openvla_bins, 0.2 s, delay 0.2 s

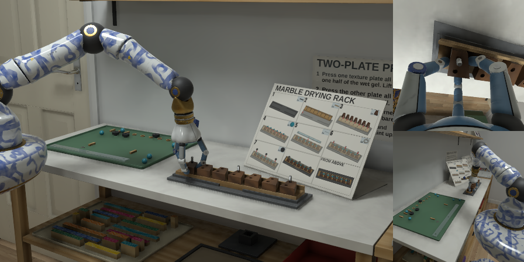R -22 113 1722, 10 95 30, 65 17 -74, 37, tips 0 -28 146, 25 14 146, -20 11 145. Base. Camera 597, -1 -97 -26

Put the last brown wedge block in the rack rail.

118 105 137 128 130 130 83 128 127 128 129 129 128 126 129 128 128 128 128
